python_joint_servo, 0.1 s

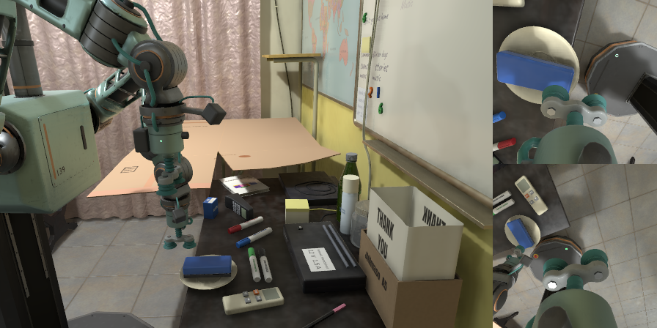R joints 160 -2 -16 106 -12 -54 -4, 500 -318 340, 0 0 -100, 0 -100 0, 40. L joints 123 -20 48 94 34 -28 -57, 433 -102 98, -1 -1 -100, -99 -10 1, 40. Torso joints 572. Camera 672 -828 541, -9 95 -30, 100 8 -3
right.servo_j([2.793, -0.035, -0.274, 1.857, -0.211, -0.945, -0.075])
right.gripper.move(0.040)
left.servo_j([2.141, -0.355, 0.845, 1.638, 0.593, -0.482, -1.003])
left.gripper.move(0.040)
torso.move(0.572)

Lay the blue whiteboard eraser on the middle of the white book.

left.servo_j([2.140, -0.352, 0.845, 1.641, 0.594, -0.480, -0.996])
